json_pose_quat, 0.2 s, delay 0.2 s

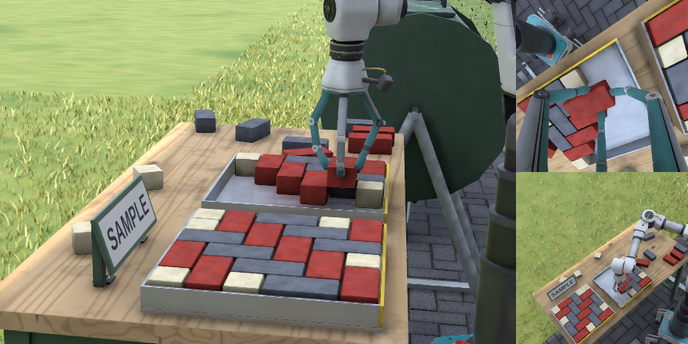R 457 148 94, -2 -6 -100, 98 17 -3, 47, tips 0 -33 198, 20 12 197, -29 16 199. Base. Camera 905 1600 518, -19 -94 -28, -98 19 2
{"arm": {"position": [0.457, 0.148, 0.094], "rotation": [0.010, 0.643, 0.765, -0.028], "gripper": 0.047, "thumb": [0.000, -0.033, 0.198], "index": [0.020, 0.012, 0.197], "middle": [-0.029, 0.016, 0.199]}, "base": [0.000, 0.000, 0.000]}

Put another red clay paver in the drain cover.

{"arm": {"position": [0.460, 0.154, 0.073], "rotation": [0.023, 0.639, 0.766, -0.066], "gripper": 0.032, "thumb": [-0.001, -0.008, 0.191], "index": [0.014, 0.007, 0.196], "middle": [-0.002, -0.013, 0.186]}}
